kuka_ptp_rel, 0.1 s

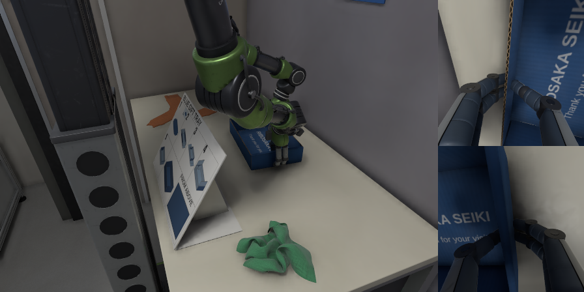R joints -33 11 54 50 -45 97, 431 84 25, 4 7 -100, -8 -99 -8, 6, tips 0 -12 144, 12 11 145, -12 11 145. L joints 3 24 41 -3 -92 -8, 539 245 44, 21 -3 -98, -97 8 -21, 0, tips 0 7 145, 12 -8 146, -12 -8 146. Torso joints 842. Base. Camera 0 -667 625, 23 81 -53, 95 -30 -4

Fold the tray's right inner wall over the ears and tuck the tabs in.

R: PTP_REL {A1 -0.28, A2 0.45, A3 -0.60, A4 -1.10, A5 0.13, A6 0.92}
R: GRIP(0.1)
R: SET_thumb({thumb_x 0.0, thumb_y 1.3, thumb_z -0.5})
L: PTP_REL {A1 0.00, A2 0.03, A3 -0.05, A4 0.00, A5 0.02, A6 0.00}
